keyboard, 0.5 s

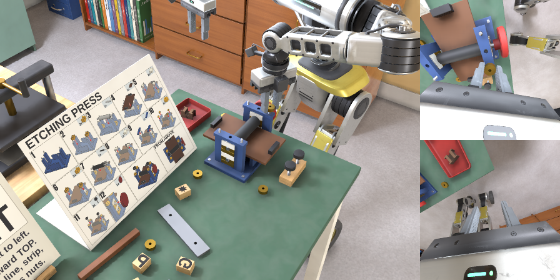R -34 719 1268, 0 100 0, -66 1 75, 48. L 165 782 983, 0 100 0, 89 0 46, 24. Base. Camera 1761, 0 68 73, 100 0 0

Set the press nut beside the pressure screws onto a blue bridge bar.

L> f8 e6 x24
